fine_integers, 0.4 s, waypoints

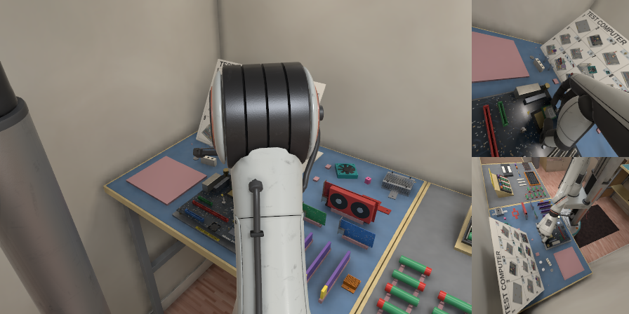R 427 539 23, 0 0 -100, 63 78 0, 21, tips 23 37 154, 24 97 156, 9 62 98, -14 58 87, -30 57 79. Base. Camera -50 -97 667, 49 67 -56, 79 -61 -4
42688,53863,2291,-10441,-29607,31,2130,2322,3675,15370,2420,9654,15602,887,6215,9806,-1371,5794,8732,-3025,5673,7903,0,0,0

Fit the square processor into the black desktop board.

41856,53485,2596,-9828,-29833,-62,550,2429,4219,15388,2421,9255,15510,887,6215,9706,-1471,5894,8632,-2984,5673,7882,-3,20,-1
